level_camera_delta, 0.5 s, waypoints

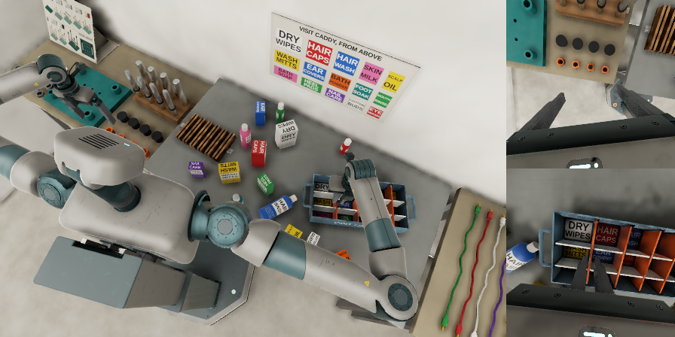R 294 1006 343, 0 100 0, 99 0 -14, 16. L -654 886 657, 0 100 0, 97 0 -24, 128. Base. Camera 1890, -3 90 43, 100 3 0

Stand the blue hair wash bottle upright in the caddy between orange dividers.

R438450504470537510561 L500500500500500500500 B500500500
